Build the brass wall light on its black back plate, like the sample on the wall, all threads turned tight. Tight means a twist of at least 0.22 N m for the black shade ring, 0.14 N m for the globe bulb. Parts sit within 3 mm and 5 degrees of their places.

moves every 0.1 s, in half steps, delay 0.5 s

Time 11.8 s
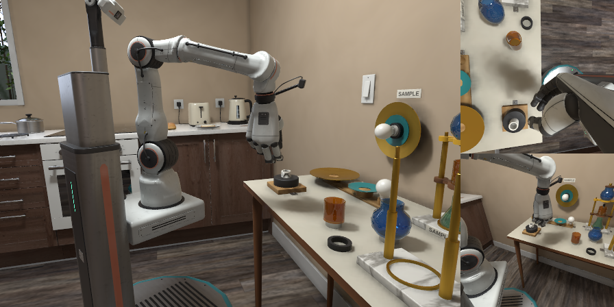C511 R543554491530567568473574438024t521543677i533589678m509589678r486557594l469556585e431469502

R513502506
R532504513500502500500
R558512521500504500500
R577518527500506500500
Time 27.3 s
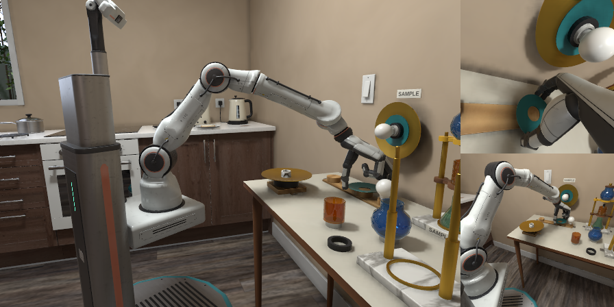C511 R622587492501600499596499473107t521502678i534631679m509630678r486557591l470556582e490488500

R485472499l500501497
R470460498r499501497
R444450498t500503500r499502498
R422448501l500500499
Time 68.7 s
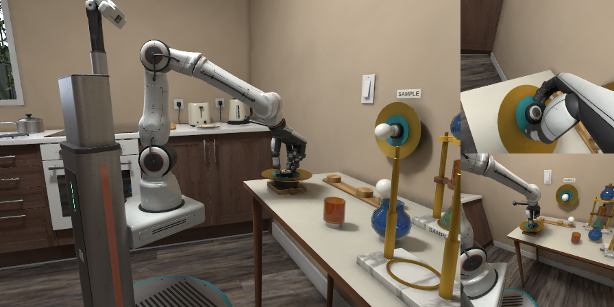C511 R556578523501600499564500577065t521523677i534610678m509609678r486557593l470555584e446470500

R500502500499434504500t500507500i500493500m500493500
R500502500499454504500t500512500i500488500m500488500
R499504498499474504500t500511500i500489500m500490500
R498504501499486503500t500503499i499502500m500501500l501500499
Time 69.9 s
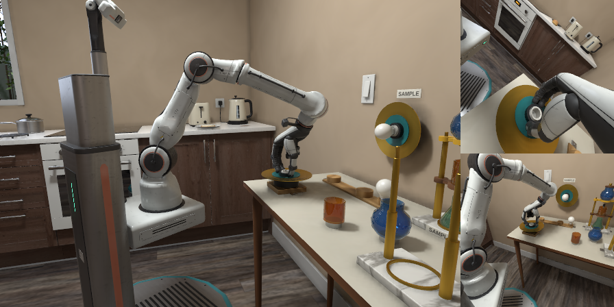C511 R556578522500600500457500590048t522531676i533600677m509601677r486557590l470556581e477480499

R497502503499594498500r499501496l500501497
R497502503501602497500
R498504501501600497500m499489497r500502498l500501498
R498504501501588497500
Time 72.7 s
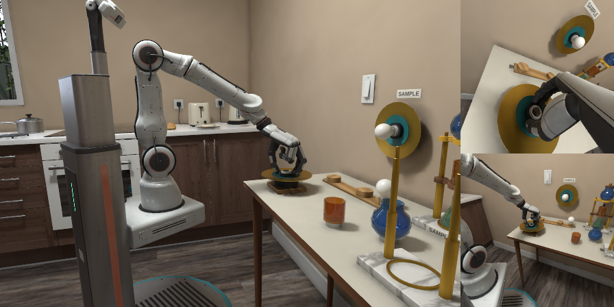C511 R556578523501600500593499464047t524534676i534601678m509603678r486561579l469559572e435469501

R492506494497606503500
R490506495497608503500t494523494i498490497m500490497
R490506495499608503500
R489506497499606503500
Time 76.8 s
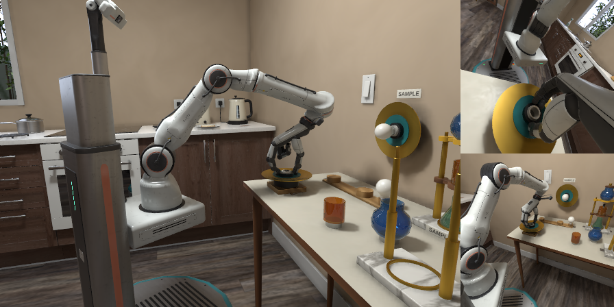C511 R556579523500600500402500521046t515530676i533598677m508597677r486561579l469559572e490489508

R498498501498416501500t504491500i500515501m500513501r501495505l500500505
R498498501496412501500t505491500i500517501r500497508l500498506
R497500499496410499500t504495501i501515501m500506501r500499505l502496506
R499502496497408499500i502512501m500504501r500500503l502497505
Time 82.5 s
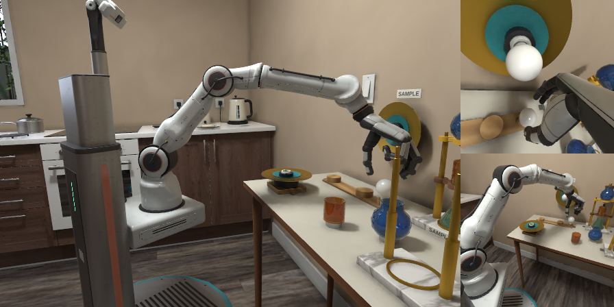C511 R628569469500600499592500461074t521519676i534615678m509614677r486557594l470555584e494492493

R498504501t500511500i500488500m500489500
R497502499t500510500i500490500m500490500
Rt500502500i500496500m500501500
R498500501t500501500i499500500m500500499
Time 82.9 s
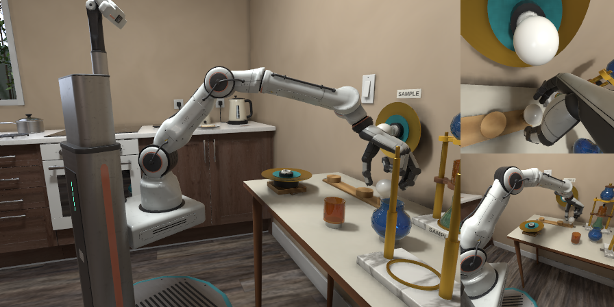C511 R628578469500600499592500461072t521520676i534613678m509613677r486557594l470555584e495493493

Rt501507499i499499500m500498499r500500497l501501497
R498500501t501513498i499495499m500494499r500500496l501501496
Ri500494499m500494499r500500496
Rt501514497i499491498m500491498r500500496l501501496
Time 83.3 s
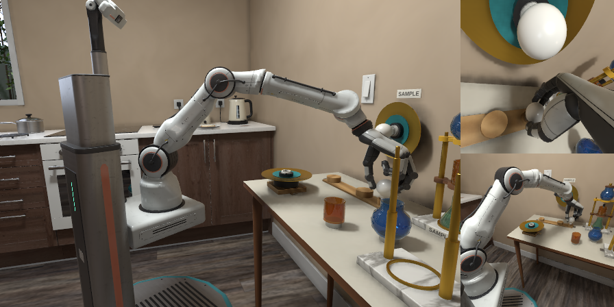C511 R628580469500600499592500461049t521530677i534600678m509602678r486557594l470555584e495493493

Rr500500496
R498490501r500500496l501501497
R496480501r500501496l500501497
R494466502500498500500
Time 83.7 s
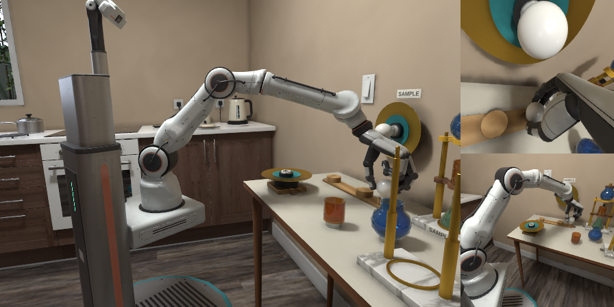C511 R628580469500600499592500461048t522532677i533600678m509602677r486557591l470556581e495493493

R488454502500496500500r500501496l500501497
R472448505500488500500
R455450511500480500500r499501497l500501497
R439454518500472500500
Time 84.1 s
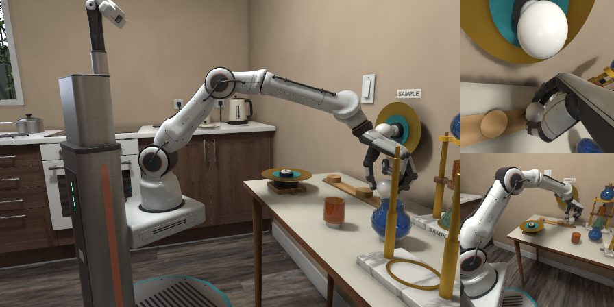C511 R628579469500600499592500461047t522531676i533599678m509601677r486557586l470557577e495493493

R427458527502466499500t500515498r499502498
R423462534503464501500
R424462542501462502500
R425466548501462502500
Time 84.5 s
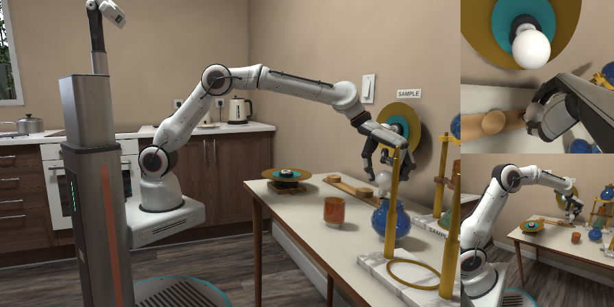C511 R624570470500600499594500467047t522531676i533599678m509601677r486558582l470558574e488487493

R424468551503462501500
R428470549503464503500
R429470551503462503500
R428472556503462503500
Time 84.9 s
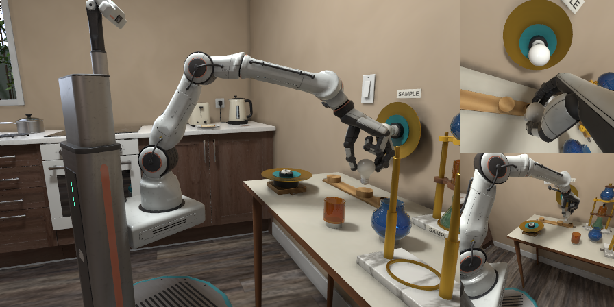C511 R609561476501600499600499491047t521531677i533599678m509601677r486560580l469559572e473478494

R428472556503462503500
R430474555501462504500
R430476557501464504500
R430476561503464503500
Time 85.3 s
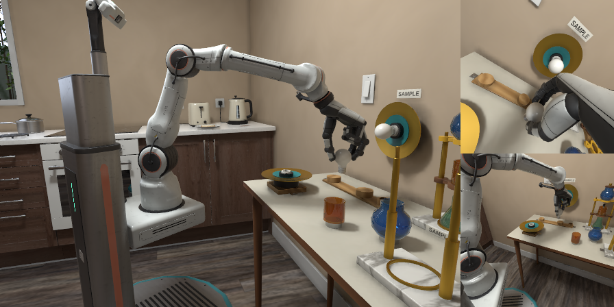C511 R594555487501600498598499519047t521531677i533599678m509601677r486560580l469559572e459473496

R434478560503464503500
R434482560501462504500
R438486561501464504500
R447494556501468504500
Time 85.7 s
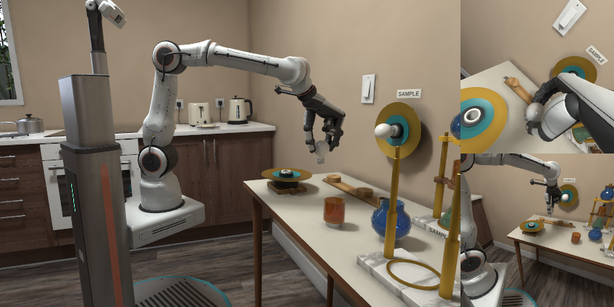C511 R579549499501600498589500546047t521531677i533599678m509601677r486560580l469559572e448470499

R458500550501472504500
R472504537503480503500
R482504523503486503500
R491502509
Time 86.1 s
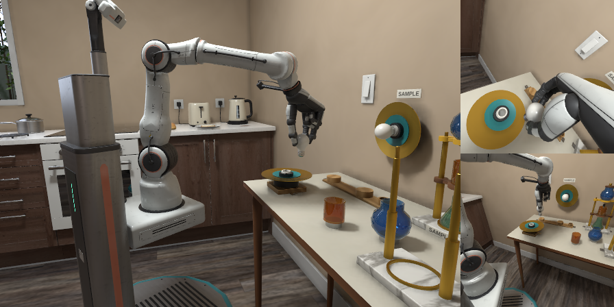C511 R564545512501600498573500568047t521531677i533599678m509601677r486560580l469559572e440469500

hold
hold
R500498500
hold
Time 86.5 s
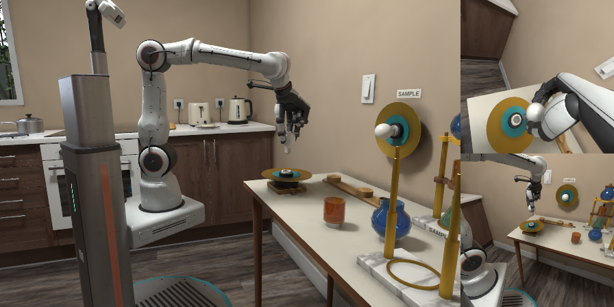C511 R557545522501600499559500581047t521531677i533599678m509601677r486560580l469559572e438469501

hold
R500500500
hold
R500500500
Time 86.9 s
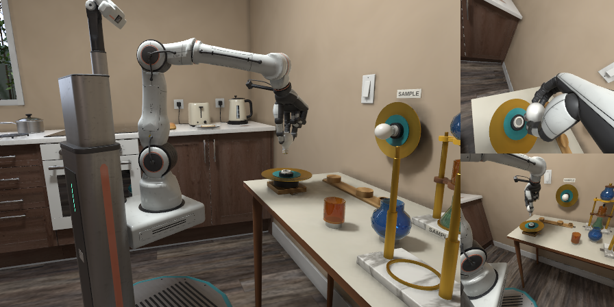C511 R556545522499600500558501581047t521531677i533599678m509601677r486560580l469559572e439469501

Rt500515497i500493499m500493499r500502499
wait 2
R502518499
R504540499
R504560501
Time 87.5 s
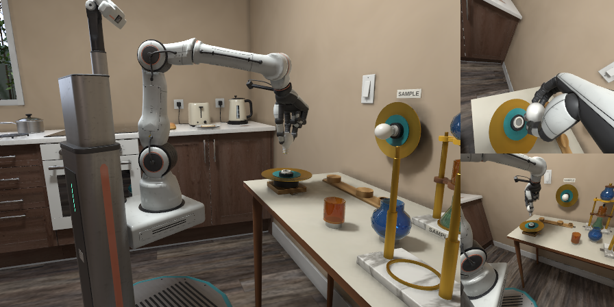C511 R556546523499600500558501581047t521531677i534599678m509601678r486560580l469559572e439469501

R504568501
R503558501
R500540500499500498500
R498526501
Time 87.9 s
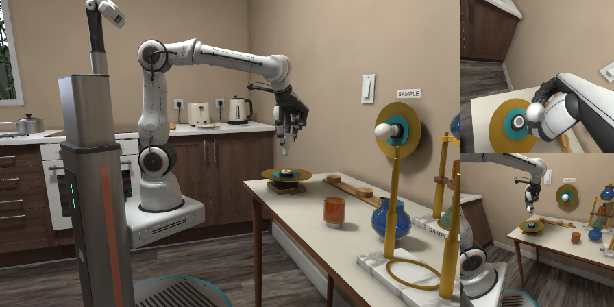C511 R557550522499600500558501581047t521531677i534599678m509602678r486561579l469559572e440469500

R496522499
R496516499
R496510499t502515497m500492498
hold
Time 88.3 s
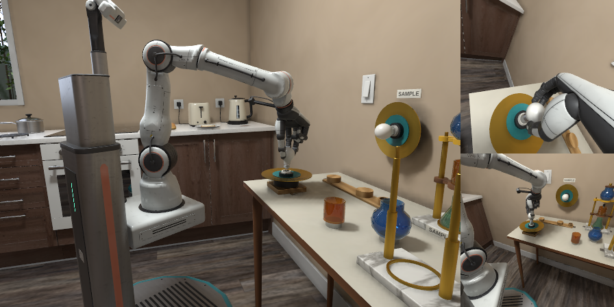C511 R557562523499600499558501581047t521531677i534599678m509602678r486561579l469559572e444470500

R500504500
hold
hold
R501504502500528500500
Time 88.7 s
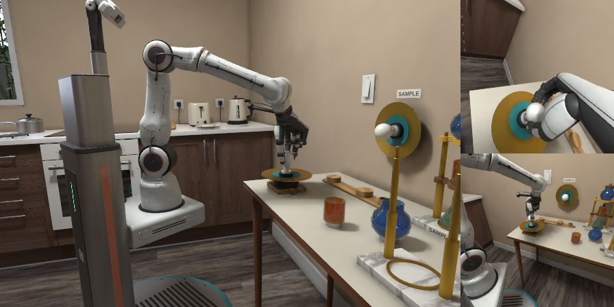C511 R557566523500600499558501582047t521531677i535598678m509600678r486561579l469559572e444470500

R502504499500554500500
R500502500500556500500
R500502500499548498500
R500504500499544498500
R500504500497544499500
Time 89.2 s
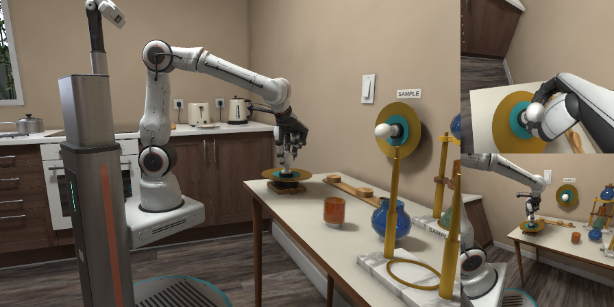C511 R557566523500600499564501577047t522531677i535598678m509600678r486561579l469559572e441469500

R500504500498542501500
R499504498500540500500
R499504498499540498500
R499504498497540499500
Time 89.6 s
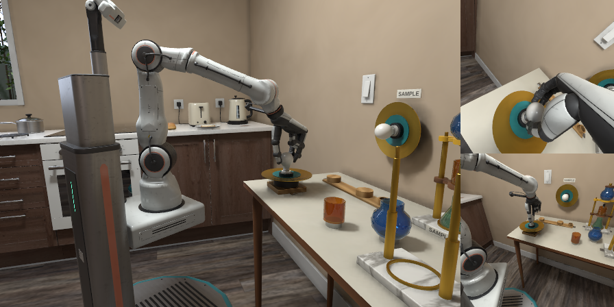C511 R557566523500600500588500547047t521531677i535598678m509600678r486561579l469559572e432469501

R499504498498540501500
R499504498498540501500
R499504498498542501500
R499504498498548501500
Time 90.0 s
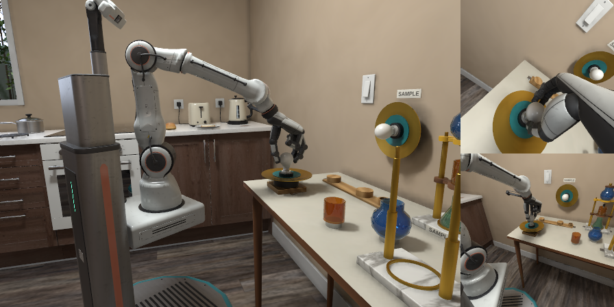C511 R557566523500600500598500519047t522531677i535598678m509600678r486561579l469559572e428470500

R499504498498554501500
R499504496498556501500
R499502496498562501500
R499502496498578501500
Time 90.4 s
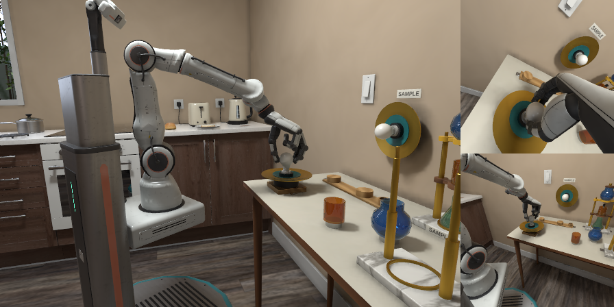C511 R557566523500600500599500488047t522531676i535599678m509600678r486561579l469559572e427470499

R499504498498594501500
R499502498498602501500
R499502498499606503500
R499502498499608503500
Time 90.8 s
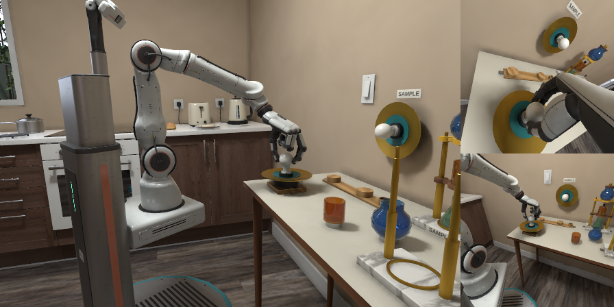C511 R557566523500600501586500449047t522531676i535599678m509600678r486561579l469559572e433469500

R497502499499610503500
R497502499499610503500
R497502499501614504500
R496502499501610502500
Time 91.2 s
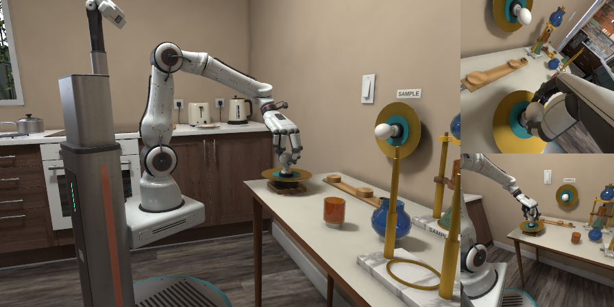C511 R557566523501600500529500404047t522531677i535599678m509600678r486561579l469559572e452471510

R496502501501610502500
R496502501503610501500
R496502501503608501500
R496502501503600501500
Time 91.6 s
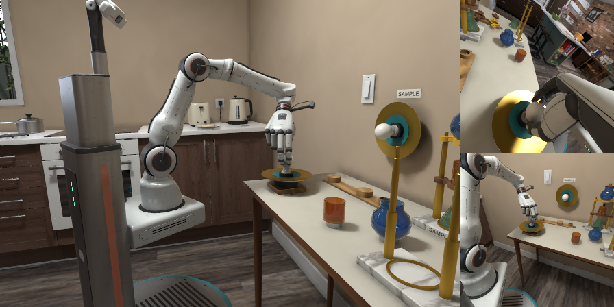C511 R557566522501600499449500414047t522531677i535599678m509600678r486561579l469559572e475480517

R497500503502590499500
R497500503502584499500t500509498i499496499m500496499
R497500503504574499500t500502500i500499500m500499500
R499500503504548499500t500499500i500501500m500501500
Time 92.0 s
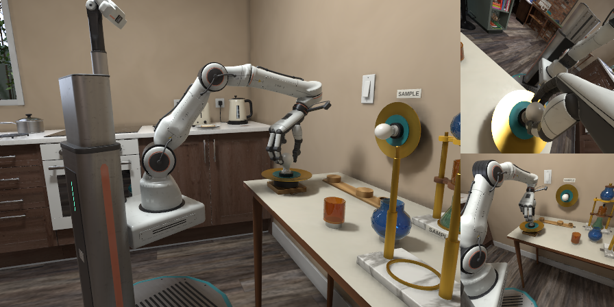C511 R557567522500600498402500480047t523531677i535599678m509600678r486561579l469559572e488488513

R498498501504506499500t500499500i500502500m500502500
R498498501502464499500t500499500i500502500m500503500
R498498501500436500500t500498500i500503500m500503500
R498500501500420500500t499493500i500509500m500507500r500498503l500498503
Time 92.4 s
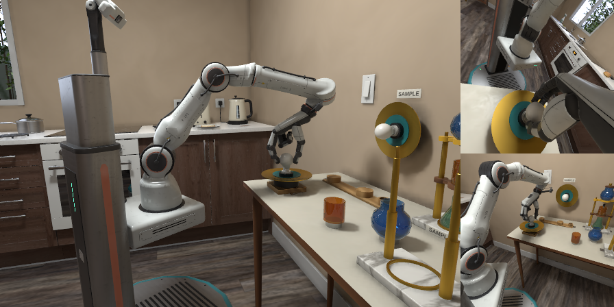C511 R557567522499600498409500541048t523530676i535599678m509600678r486561579l469559572e488487506

R498500501500408500500i499508500r500499505l500498505
R498498501498400501500t499497500m500505500r500497510l501496506
R498498501496394501500l501498507
R499498498496394499500r499501505l501500505
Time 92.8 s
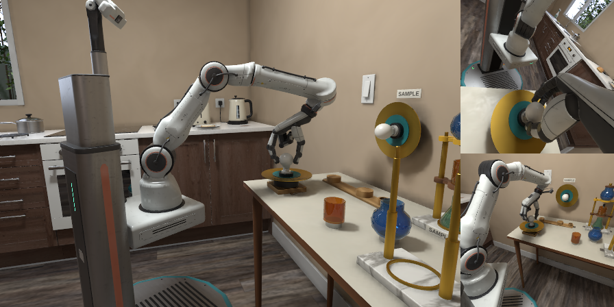C511 R557567522500600500403500524053t523528677i535602678m509603678r486561579l469559572e488488508

R499496498497392499500r500500503l500501504
R497494499498394501500r500500503l501500503
R499496498498394501500r500498503
R499496498497394499500l501500502
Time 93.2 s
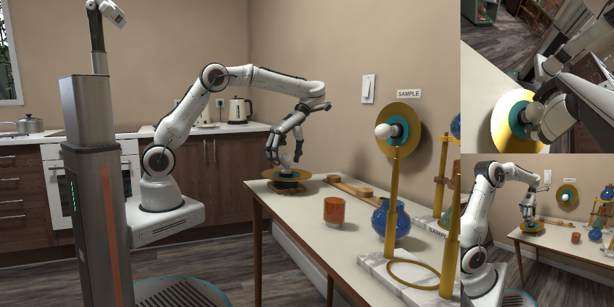C511 R557567523500600501412500452065t522523677i534609678m509610678r486558589l469555579e485486515

R499496498499394498500l500500501
R497496499499392498500
R499496498499394498500
R498496501501396497500
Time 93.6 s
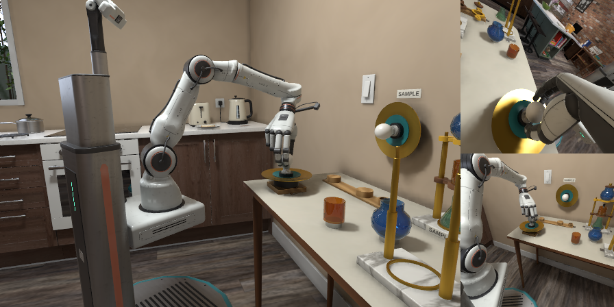C511 R557567522499600500474500403065t522523677i534609678m509610678r486558593l470555584e469477516

R498496501501408497500
R497494499501420496500
R499496498501426497500
R499496498501440497500
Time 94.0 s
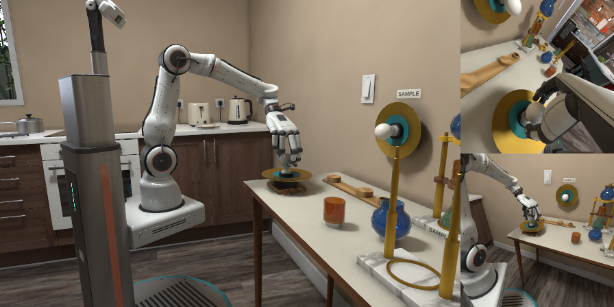C511 R557568522498600499551500414065t522523677i534609678m509610678r486557594l469555585e448470507

R499496498503452497500
R499496498503458497500
R499496498501458497500
R500498500502458499500
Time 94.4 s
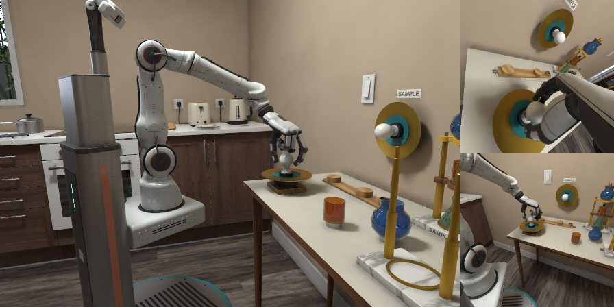C511 R557567523498600499592501462065t522523677i534609678m509610678r486557594l469555585e432469500

R500498500502460499500
R501498497502462499500
R499496498502462499500
R500496500502460499500
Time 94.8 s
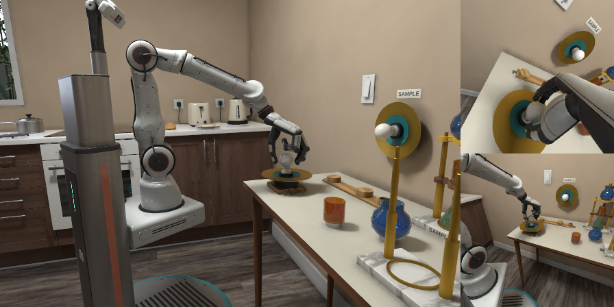C511 R557567523499600499600501495065t522523677i534609678m509610678r486557594l469555585e428470499

R500498500502460499500
R500500500502460499500
R500498500503454501500
R500498500503450501500
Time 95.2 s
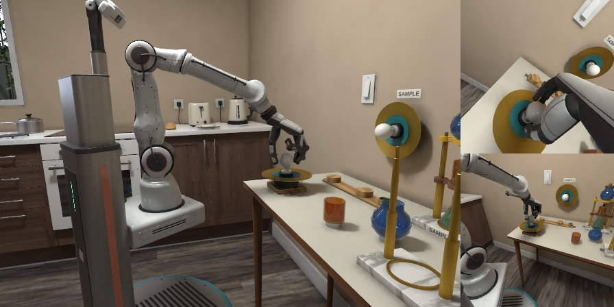C511 R557567522499600499597501525065t522523677i534609678m509610678r486557594l469555585e429469500

R502498499502448499500
R500498500500444500500
R499498498501434502500
R499500498501430504500t499504500i500496500m500496500
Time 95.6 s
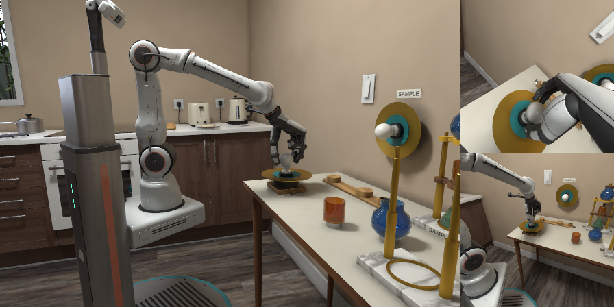C511 R557567523500600499584501554065t522523677i534609678m509610678r486557594l469555585e434469501

R501500497501444504500t499510500i500490500m500490500
R500500500501462502500t500512500i500488500m500488500
R498498501501478502500t500503500i499499500m500499500
R498498501501490504500t500506498i499501499m500501499r500500497l501501497
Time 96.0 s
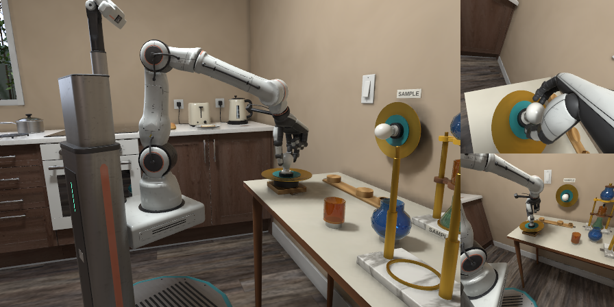C511 R557567523501600499552501585065t522523677i534609678m509610678r486557594l469555585e445470500

R500500500501496502500t501512497i499498499m500499498r500500496l501501496
Rt501514497m500496498r500500496
Rt500515498i500494500m500494499r500500496l501501496
Ri500494499r500500496
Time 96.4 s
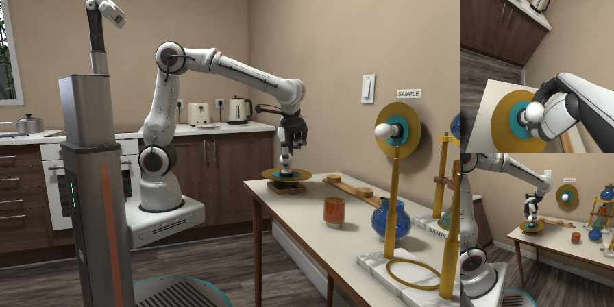C511 R557567522501600499523501597049t521529677i534600678m509600678r486557594l469555585e455472499

R499498503501508502500r500501496l501501497
R499498503501534502500t500515497r500501496l500501497
R499498503500558500500t501515497r500501496l500501497
R499498503499566498500r500501496l500501497
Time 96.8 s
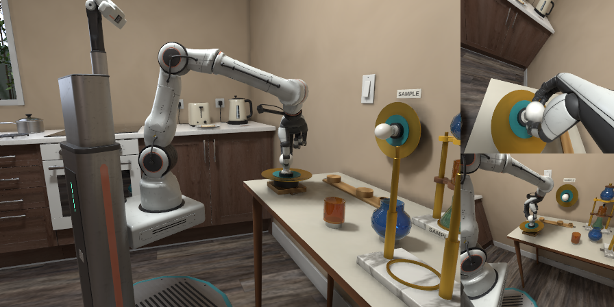C511 R557567522500600499521500598047t522531676i533600678m509600677r486557589l470557580e457472499

R499498503499568498500r500501496l500501497
R499498503499568498500
R499498503499558498500t503515497r499502498l500501498
R499500503499550498500
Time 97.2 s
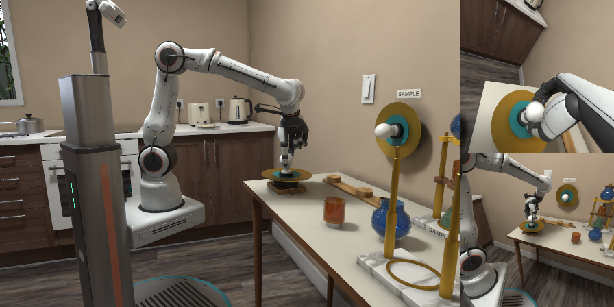C511 R557567522499600500543501590047t521531677i534599678m509599677r486558584l470558576e450471500

R499500503499542498500
R499500503499542498500
R501500502497542499500
R501500502498542501500
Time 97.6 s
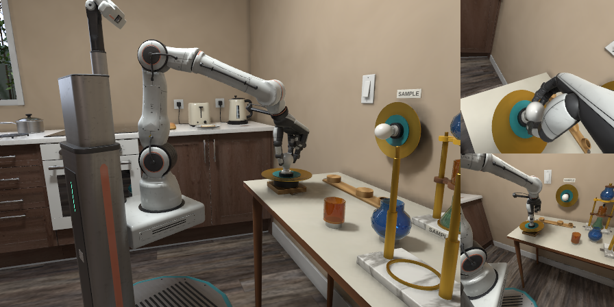C511 R557567522499600500580501560047t520531676i534599678m509599677r486559580l469559573e436469501

R501500502499540498500
R501500502499540498500
R501500502498540501500
R501500502498540501500
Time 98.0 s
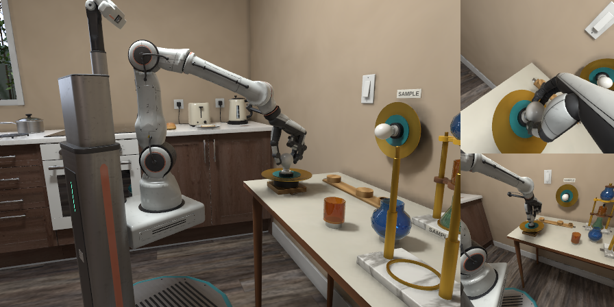C511 R557567522499600500595501532047t521532676i534600678m509600677r485560580l469560572e430469500

R501500502497542499500
R502500499499548498500
R502500499500554500500
R502498499498554501500
